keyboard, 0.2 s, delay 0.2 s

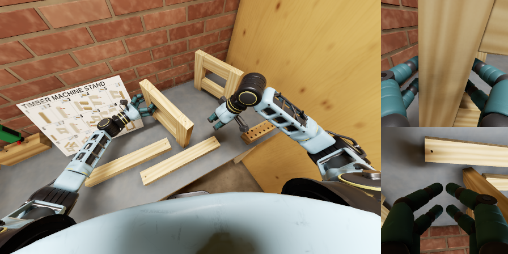R 109 466 297, -24 96 14, -81 -12 -57, 3, tips 19 -10 132, 19 10 131, -19 10 131, -19 -10 132. L -200 500 449, 69 2 72, 72 2 -69, 56, tips 18 37 130, 19 -36 131, -19 -40 131, -19 32 131. Base. Camera 1450, 0 86 51, 100 0 0

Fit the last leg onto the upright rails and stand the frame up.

L> a4 f8 w4 x15 ring 0 0 -1
